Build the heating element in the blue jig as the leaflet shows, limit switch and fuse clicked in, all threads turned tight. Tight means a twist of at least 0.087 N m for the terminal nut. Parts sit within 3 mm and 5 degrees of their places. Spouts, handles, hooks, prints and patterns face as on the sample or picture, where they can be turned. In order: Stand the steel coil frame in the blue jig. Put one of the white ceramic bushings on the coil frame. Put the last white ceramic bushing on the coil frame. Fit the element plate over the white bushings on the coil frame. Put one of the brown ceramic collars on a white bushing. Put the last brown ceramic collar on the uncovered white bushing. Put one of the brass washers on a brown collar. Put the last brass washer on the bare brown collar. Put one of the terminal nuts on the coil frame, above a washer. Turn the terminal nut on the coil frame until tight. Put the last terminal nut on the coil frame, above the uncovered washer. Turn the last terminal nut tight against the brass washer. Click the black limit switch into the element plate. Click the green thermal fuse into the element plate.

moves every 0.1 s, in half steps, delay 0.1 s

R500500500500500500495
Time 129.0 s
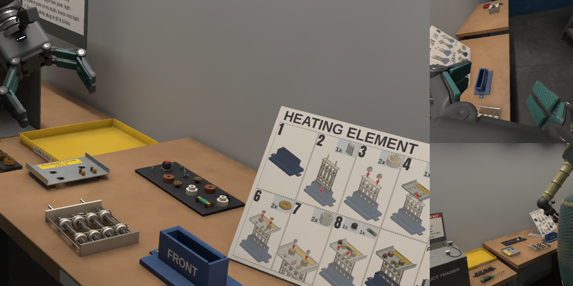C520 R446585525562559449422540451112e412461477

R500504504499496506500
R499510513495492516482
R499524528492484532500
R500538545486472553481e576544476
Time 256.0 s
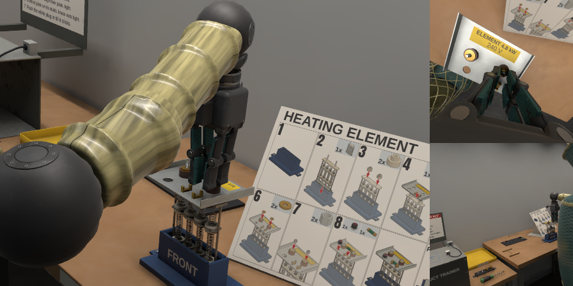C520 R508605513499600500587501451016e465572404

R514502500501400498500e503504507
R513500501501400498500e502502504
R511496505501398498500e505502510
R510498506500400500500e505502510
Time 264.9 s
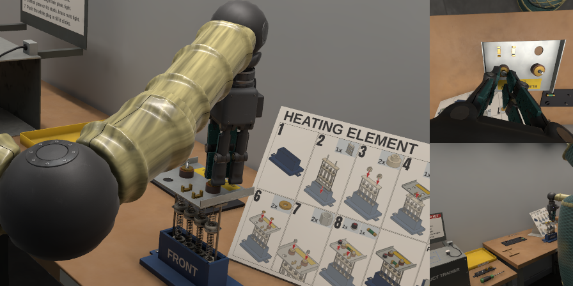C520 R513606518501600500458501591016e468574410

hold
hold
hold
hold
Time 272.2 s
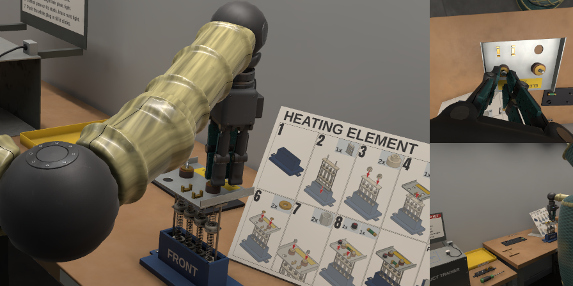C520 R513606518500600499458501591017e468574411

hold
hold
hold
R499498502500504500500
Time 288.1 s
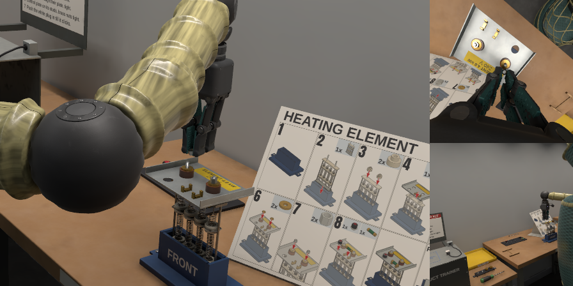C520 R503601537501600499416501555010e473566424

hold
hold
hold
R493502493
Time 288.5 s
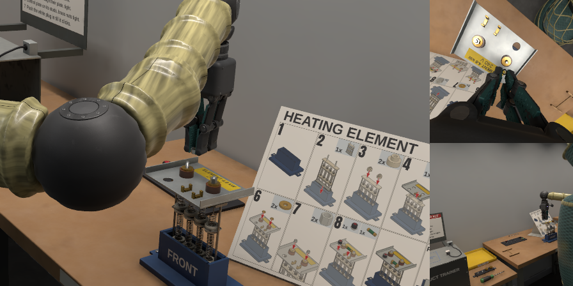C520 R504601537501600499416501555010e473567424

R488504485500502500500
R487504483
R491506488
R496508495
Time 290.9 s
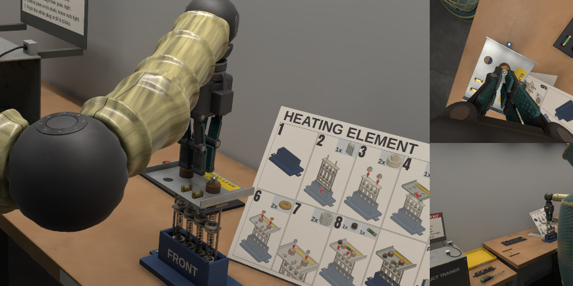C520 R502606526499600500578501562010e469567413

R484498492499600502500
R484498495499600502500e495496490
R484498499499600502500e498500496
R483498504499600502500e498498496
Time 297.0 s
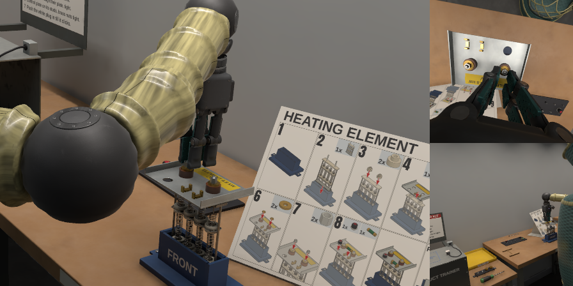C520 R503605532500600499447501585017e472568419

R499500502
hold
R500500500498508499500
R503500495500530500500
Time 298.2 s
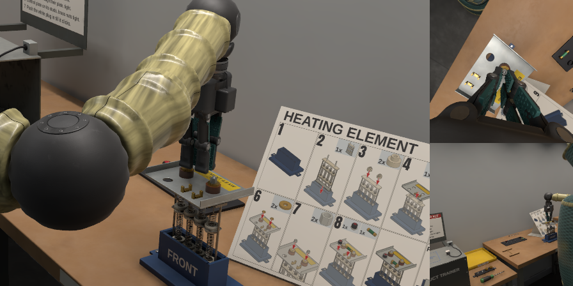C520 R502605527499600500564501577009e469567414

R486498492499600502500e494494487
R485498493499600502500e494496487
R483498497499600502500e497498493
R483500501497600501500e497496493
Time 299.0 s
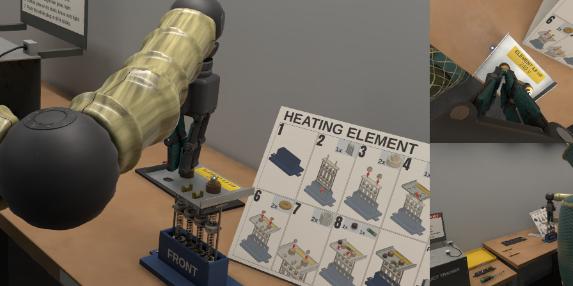C520 R496605526499600501586501450009e468566411

R490500513500600500500
R492500514499600502500
R495500516499600502500e504494512
R499500516499600502500e506500513
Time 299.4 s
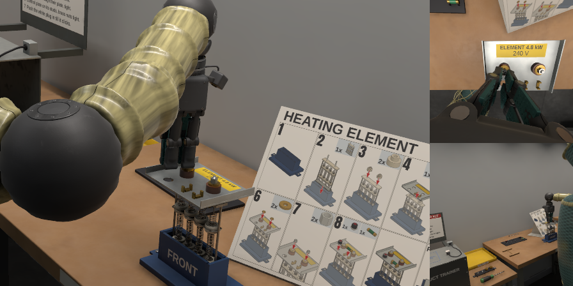C520 R494605529500600501519501402009e469563413

R502500515500600500500e504494512
R505500515500602500500e504492512
R508500514500604500500e505494515
R511500512499604502500e505490515
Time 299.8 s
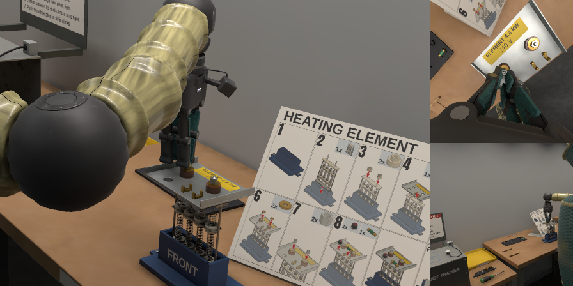C520 R495605532501600501446501416009e470562416

R513500510499604502500e504494512
R514500508500598500500e504496512
R511500505498582499500e504498509
R508500503500558500500e501496506
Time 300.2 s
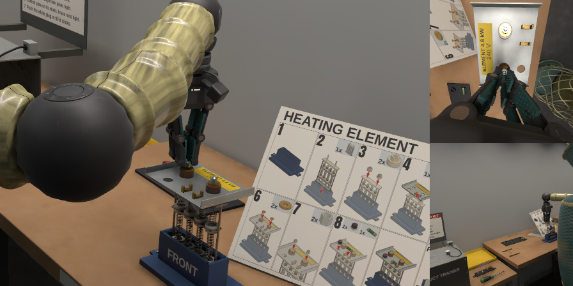C520 R497605535501600500403501475009e471561419

R504500500500530500500
hold
hold
R500500500500498500510
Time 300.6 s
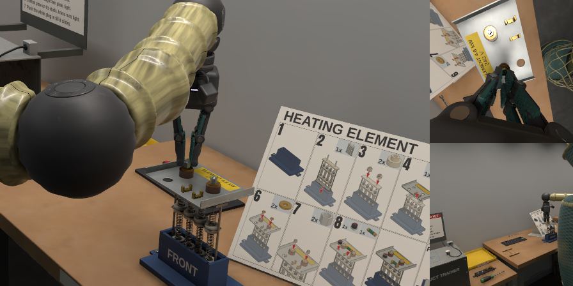C520 R498605535501600500400501494009e471561419

R500500500500498500507
hold
R494498501500482500500
R491498499500458500500
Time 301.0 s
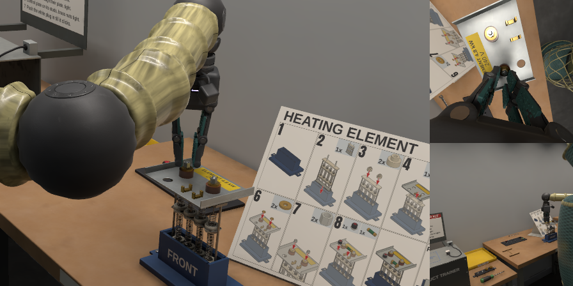C520 R498605534501600500400501492016e471561419

R488498497500432500500
R487500494501410498500e498510492
R486500492501400498500e497514489
R487500490500398500500e496506488
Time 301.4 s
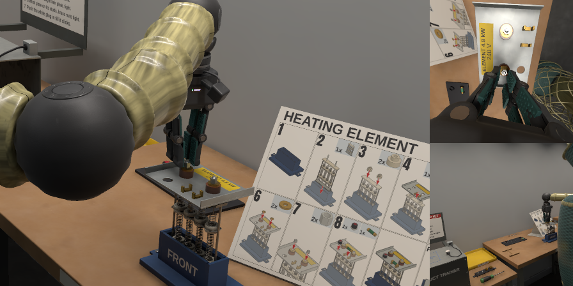C520 R496605534501600501420501440016e470562417

R490498486500400500500e496508488
R492498486501400498500
R495500485501400498500
R500500486500400500500e496510488
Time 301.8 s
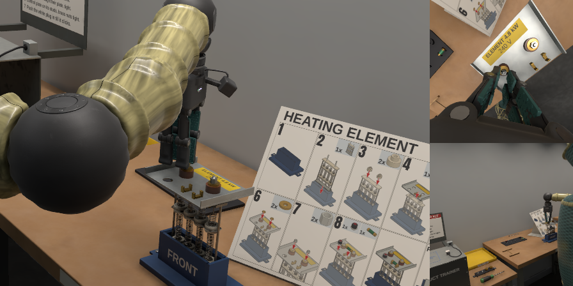C520 R494605531501600501483501401016e469563413

R502500485500400500500
R504500486500400500500
R508500486501402498500
R509500489501404498500e497508493
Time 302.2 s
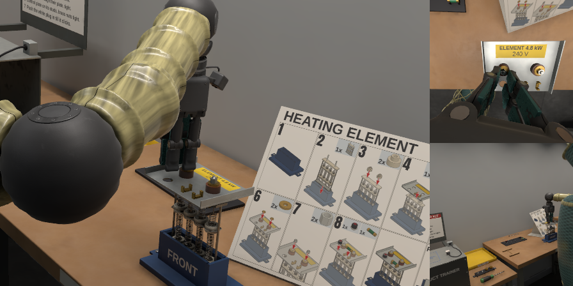C520 R495605527499600501555501417016e468564411

R511500493500404500500e499510497
R513500494500402500500e502510501
R514498497500404500500e502504504
R514498500501404498500e503504507
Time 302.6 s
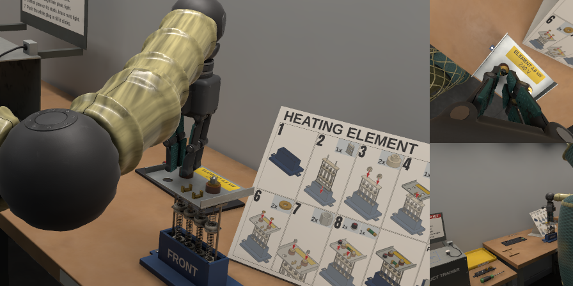C520 R498605525499600501597502475016e468566411

R515500502501404498500e503506507
R513500506501402498500e506504513
R512500507501400498500e507502516
R513500510501400498500e507502516
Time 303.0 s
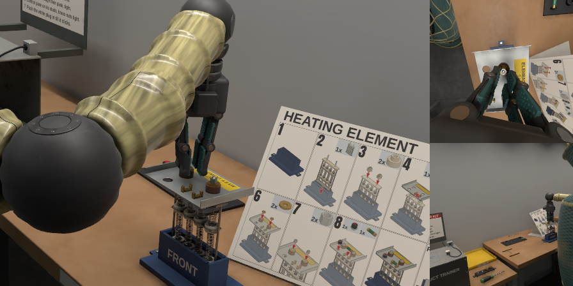C520 R501605526499600500593501537016e469567412

R510500511501400498500e507504519
R508498514501400498500e507504516
R504500517501398498500
R501498517501398498500
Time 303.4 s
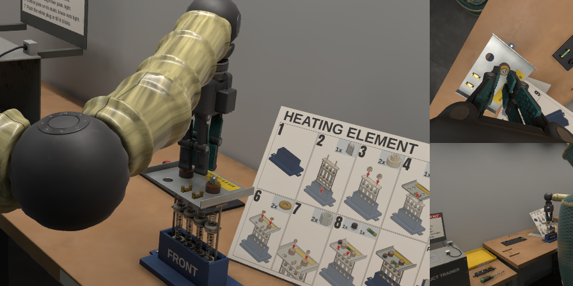C520 R503605528499600500533501595016e470568416

R498500518499398497500
R497500517499404497500e507506519
R494498513500420500500
R495500509500444500500
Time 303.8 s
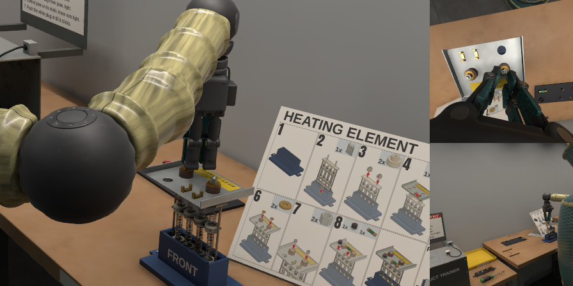C520 R503605532500600499461501592016e472568419

R497500505500474500500
R497500501500494500484
R500500500500500500500
hold
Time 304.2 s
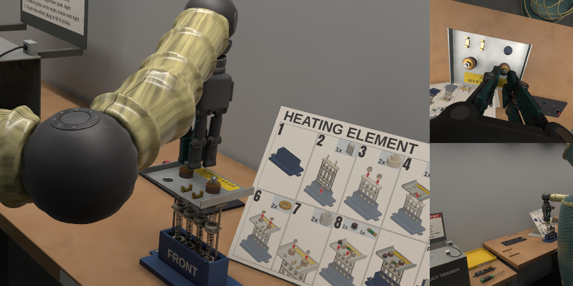C520 R503605533500600499445501583012e472568419

hold
R500498500500510500500
R500498496500532500500
R503498492500556500500
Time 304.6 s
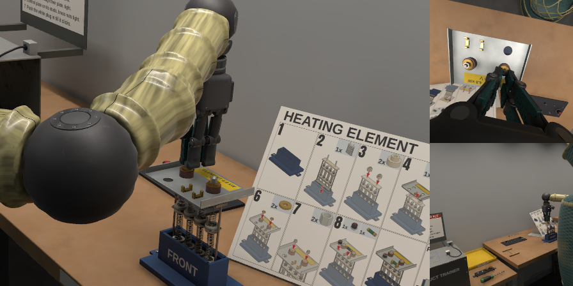C520 R503606533500600499450501587009e472568419

R503498488500582500500e496502491
R501498484499598502500e496504491
R499498483499602502500e493498484
R496498483499600502500e493494484
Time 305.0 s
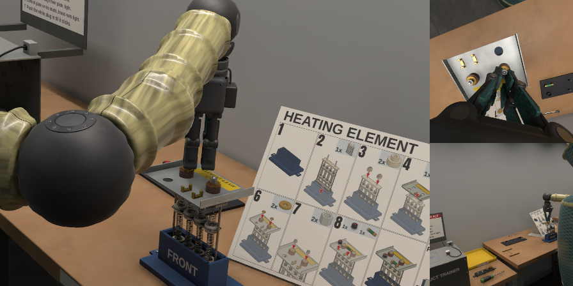C520 R503606530500600499511501599009e470568416

R492498486497600501500e493496484
R491498488497600501500e493498484
R487498490499600502500e493500484
R485498491499600502500e493496484
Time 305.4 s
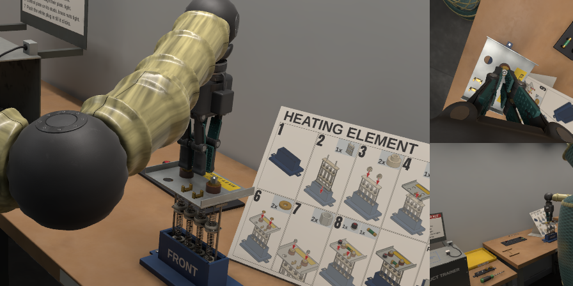C520 R502606526499600500577501564009e469567413

R483498494499600502500e496498491
R485498498499598502500
R483498501499598502500
R483498504499596502500
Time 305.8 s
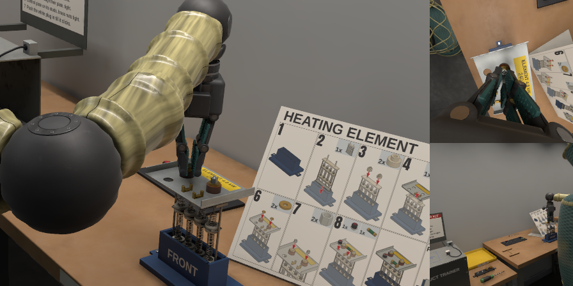C520 R499606525499600500600501495009e468566411

R485498505499596502500e500500500
R486498508500596500500e500504500
R486498510500596500500
R490498513499596502500
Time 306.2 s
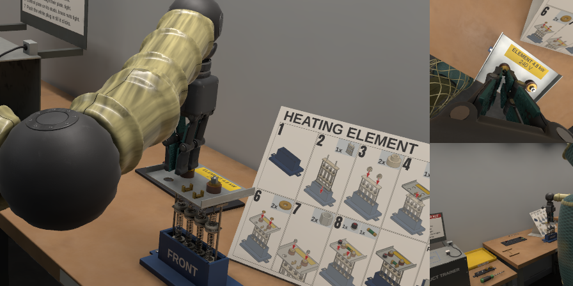C520 R495606527500600501571501430009e468565411

R493498515499598502500
R493498515500600500500e504494509
R498500515500600500500e505502510
R499498516502600501500e504494512
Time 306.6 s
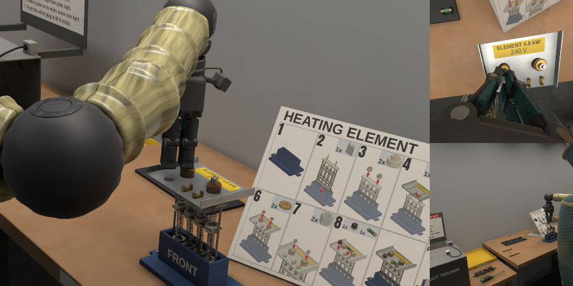C520 R494606529500600501515501401009e469564413

R504500517500602500500e505492515
R507500516499600502500e505494515
R509500512499600502500e504492512
R513500510500602500500e504494512
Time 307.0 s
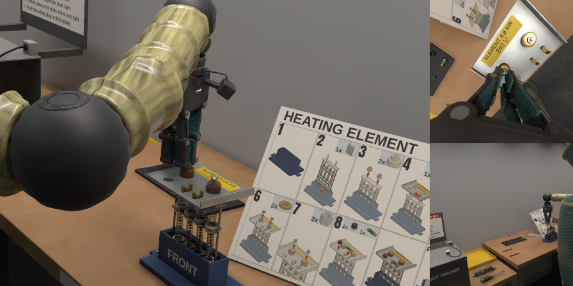C520 R495606533500600500435501424009e470562417

R514500508500602500500e504496509
R513500506500588500500e502492508
R510500504498566499500e501494506
R504500500500538500500
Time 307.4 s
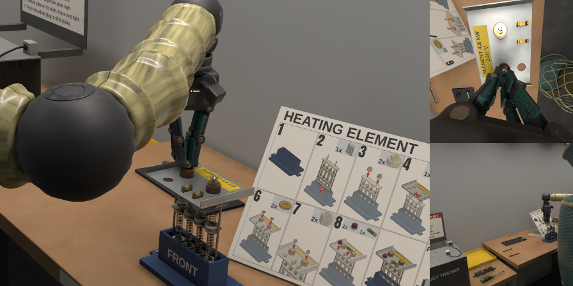C520 R498606535501600500401501483009e471561419

hold
hold
R500498500500500500510
R500498500500500500507
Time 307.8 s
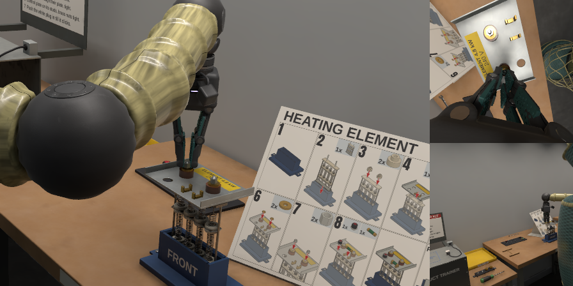C520 R498606535501600500400501494009e471561419

hold
R499500502
R499500502498496499500
R494500501498478499500
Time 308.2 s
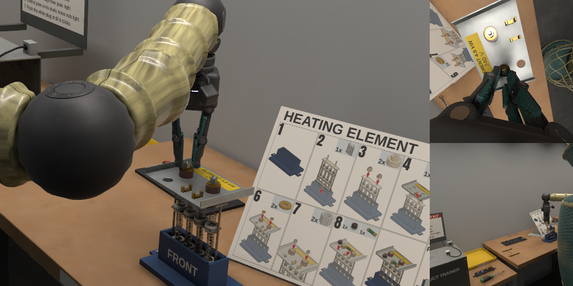C520 R499606534501600500400501494017e471561419

R491498499500454500500
R488498497500426500500e498506492
R485498493500406500500e497510489
R485500491500398500500e495508485
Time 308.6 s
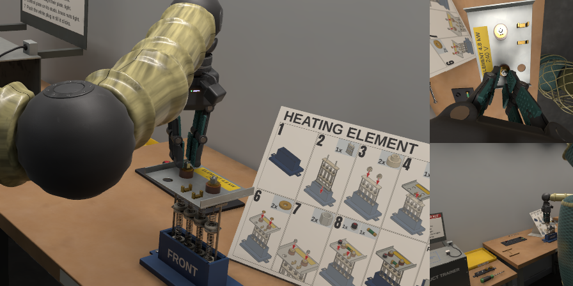C520 R497605534501600500408501462017e471561418

R489500488500398500500e495508485
R491500488501400498500e495510485
R494500487503402499500e494512482
R495500485500400500500e495510485
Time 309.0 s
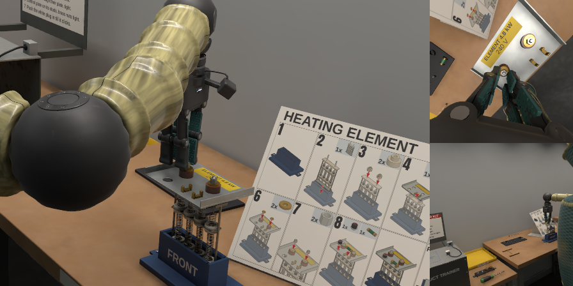C520 R494606531501600501469501405017e469564414

R499498483500400500500e494504487
R502500485500400500500e496508488
R506498487500400500500
R507500488501402498500
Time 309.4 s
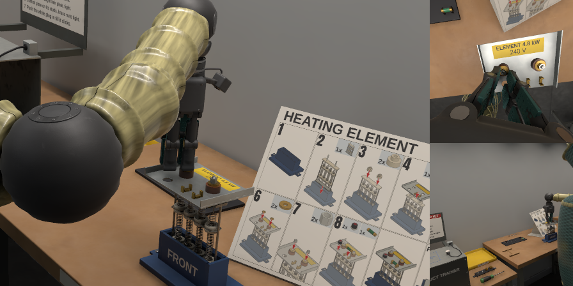C520 R495605528500600501542501409016e468565412

R509500489501404498500
R511498493500404500500e499508497
R515500495500404500500e502512504
R515502498500404500500e502508504
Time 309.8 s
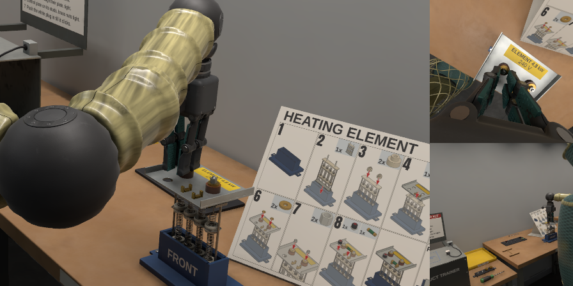C520 R497606526499600501592501461017e468566411

R514498500501404498500e503502507
R512500503501402498500e503504507
R513500506501400498500e504502509
R514500508501400498500e507504516
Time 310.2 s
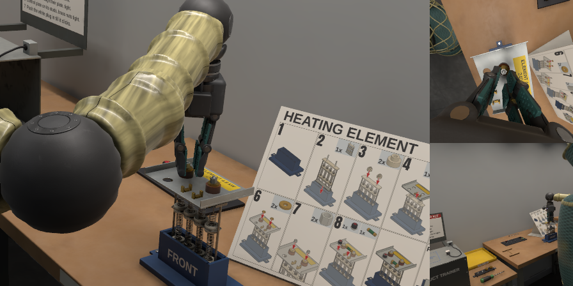C520 R500606526499600500595501533016e469567412

R513498510501400498500e506504513
R509500512501400498500e507500516
R505498515499400497500e507500516
R504498517499400497500e507502516
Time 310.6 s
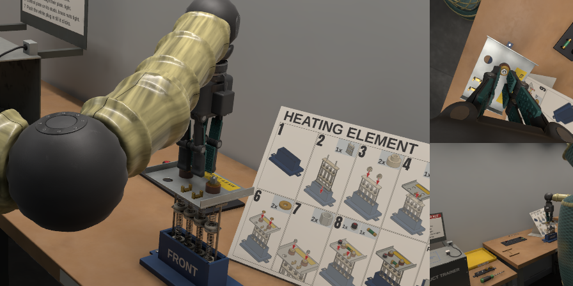C520 R503606528499600500546501589016e470567415

R501500517500398500500e507504516
R498500518500396500500e507506516
R498498515501406498500
R494500513501424498500
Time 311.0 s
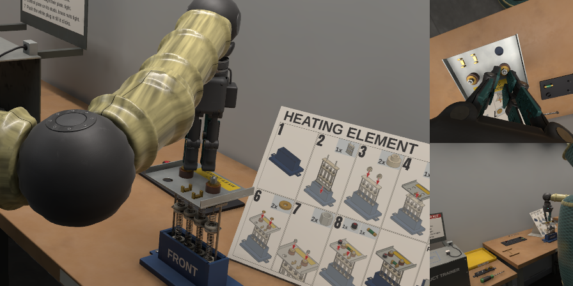C520 R503606531500600499472501596017e471568419

R495498509500450500500
hold
R499500502500496500484
hold
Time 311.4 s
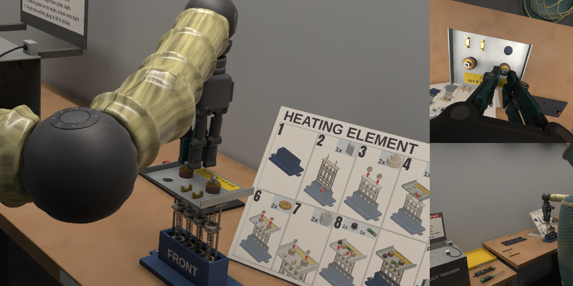C520 R503606533500600499445501583017e472568419

hold
hold
R499498497500514500500
R501498494500536500500
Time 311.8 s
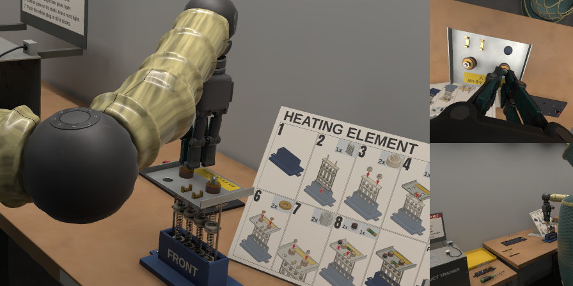C520 R503606533500600499446501584009e472568419

R504500490500562500500e497502493
R503500488499586502500e496504488
R501500484499600502500e496502488
R498498485497602501500e496496488
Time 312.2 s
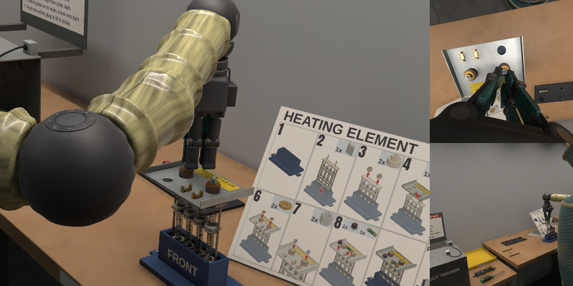C520 R504606530500600499495501600009e471568417

R493498484497602501500e493496484
R492498486499602502500e493500484
R488498488499600502500
R487498490499600502500
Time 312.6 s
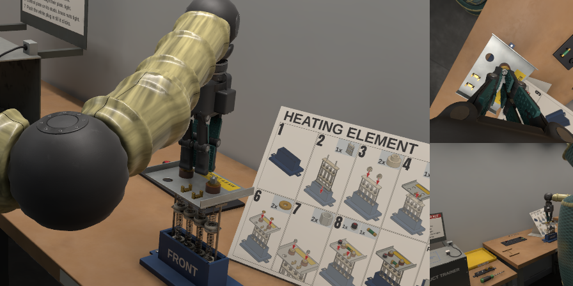C520 R502606527499600500566501575009e469567413

R485498493499600502500
R484498495499600502500e496502491
R484498499499598502500
R483498501499596502500
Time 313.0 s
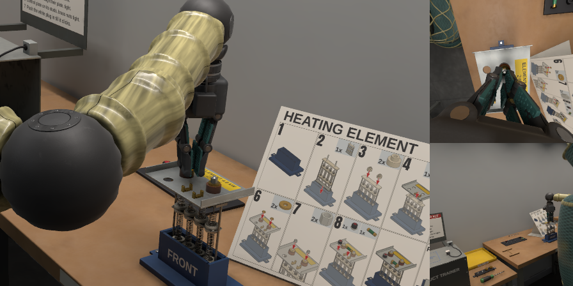C520 R499606525499600500600501509009e468567411

R483498504500596500500
R485498505500596500500e498496499
R486498508499596502500e501500503
R488498511499596502500e502500504
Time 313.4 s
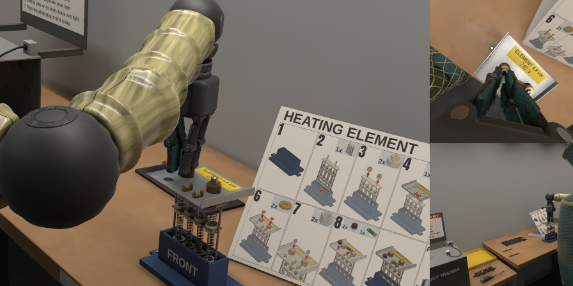C520 R496606526500600501581501441009e468565411

R490498513499598502500e503494507
R492500514500598500500e504494509
R495500516500600500500e504494509
R499500516501602503500e504492512
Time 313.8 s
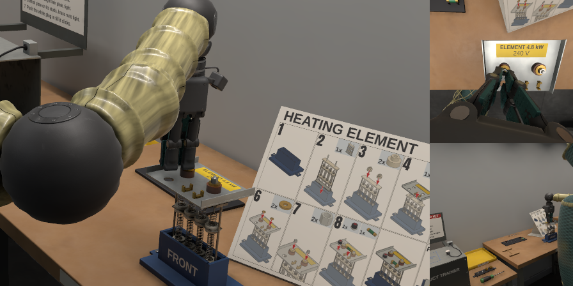C520 R494606529500600501520501402009e469564413

R502500515501600503500e504492512
R505500515500600500500e504492512
R508500514498600499500e507496516
R509500512499602502500e505494515
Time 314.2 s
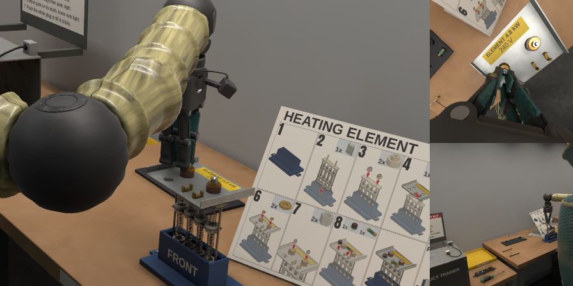C520 R495606532501600501447501415009e470563416

R513500510499604502500e504494512
R515500507500600500500e503492511
R514500504500584500500e502492508
R509500501498560499500e501496506
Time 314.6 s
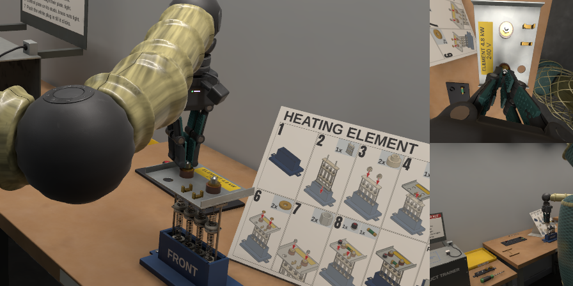C520 R497606535501600501404501474009e471561418

R504500500498532499500e501496503
hold
R500500500
hold
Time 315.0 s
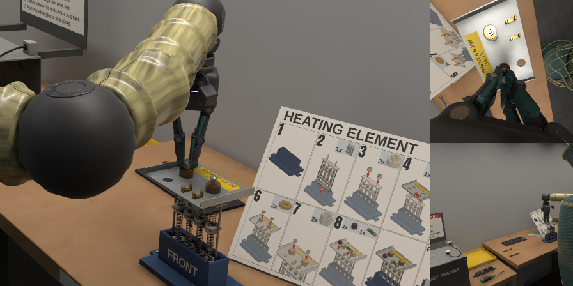C520 R498606535501600500400501494009e471561419

R500500500500500500510
R500500500500500500507
hold
hold
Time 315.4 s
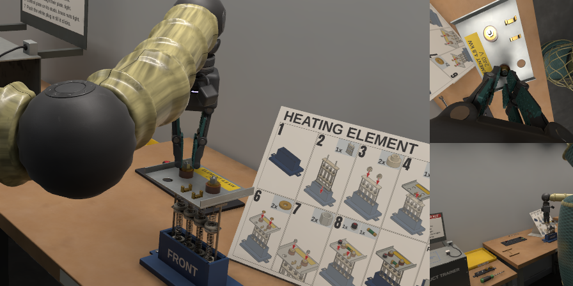C520 R499606535501600500400501495016e471561419

R497498501500492500500
R493498500500472500500
R491498499500448500500
R488500497501422498500e499508494
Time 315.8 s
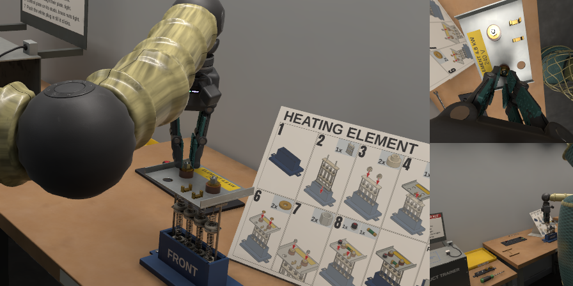C520 R497606534501600500403501474017e471561418

R485500493501404498500e497512489
R486500489500398500500e497512486
R489500488500398500500e495508485
R491500488501400498500e493504484
